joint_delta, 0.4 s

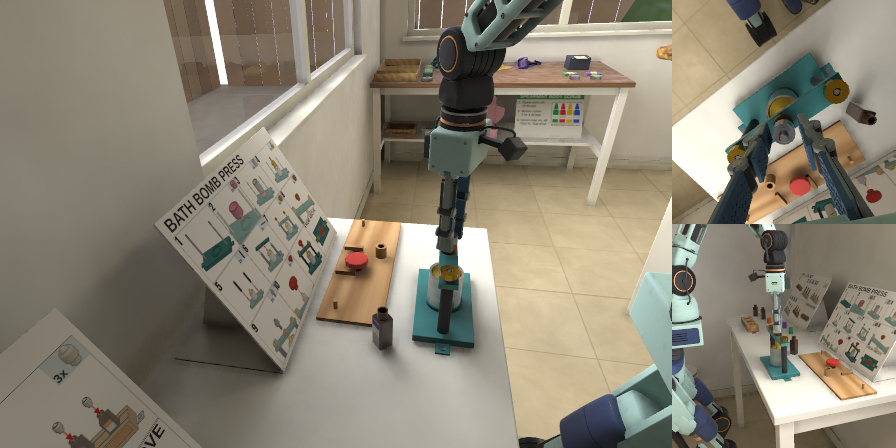R joints -31 24 -70 125 30 51 143, 354 -182 162, 1 0 -100, 35 94 0, 35. Torso joints 362. Base. Camera 387 431 533, 22 -83 -50, -97 -23 -5

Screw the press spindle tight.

R584435618498403472111500 B500500500
